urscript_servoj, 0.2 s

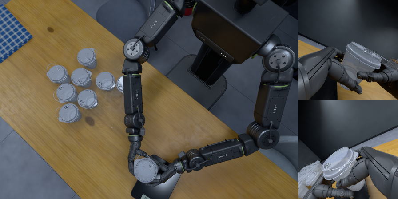R joints 69 9 -86 54 -61 1 -146, 689 124 161, 9 96 -26, 100 -9 0, 72, tips 13 -2 105, 18 83 106, 3 82 106, -11 79 103, -23 79 90. L joints 45 39 -56 80 -3 -7 133, 687 142 139, 45 -85 -29, -90 -42 -14, 81, tips 13 10 103, 18 -89 104, 3 -90 105, -11 -90 102, -24 -88 86. Torso joints 664. Camera 618 93 1038, -17 -17 -97, -68 73 -1
servoj([1.2035, 0.1484, -1.5017, 0.9402, -1.0669, 0.0113, -2.5449]) # right
rq_move(28) # right
set_thumb([0.013, -0.002, 0.105]) # right
set_index([0.018, 0.083, 0.106]) # right
set_middle([0.003, 0.082, 0.106]) # right
set_ring([-0.011, 0.079, 0.103]) # right
set_little([-0.023, 0.079, 0.090]) # right
servoj([0.7791, 0.6824, -0.9789, 1.3970, -0.0477, -0.1301, 2.3234]) # left
rq_move(0) # left
set_thumb([0.013, 0.010, 0.103]) # left
set_index([0.018, -0.089, 0.104]) # left
set_middle([0.003, -0.090, 0.105]) # left
set_ring([-0.011, -0.090, 0.102]) # left
set_little([-0.024, -0.088, 0.086]) # left
set_torso([0.664])

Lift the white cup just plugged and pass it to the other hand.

servoj([1.2035, 0.1491, -1.5016, 0.9411, -1.0667, 0.0112, -2.5448]) # right
rq_move(75) # right
set_thumb([0.013, 0.009, 0.106]) # right
set_index([0.017, 0.077, 0.107]) # right
set_middle([0.004, 0.081, 0.106]) # right
set_ring([-0.011, 0.078, 0.103]) # right
set_little([-0.023, 0.080, 0.090]) # right
servoj([0.7789, 0.6803, -0.9782, 1.3964, -0.0483, -0.1313, 2.3227]) # left
rq_move(17) # left
set_thumb([0.013, 0.002, 0.104]) # left
set_index([0.018, -0.081, 0.105]) # left
set_middle([0.003, -0.082, 0.105]) # left
set_ring([-0.011, -0.082, 0.102]) # left
set_little([-0.024, -0.082, 0.089]) # left
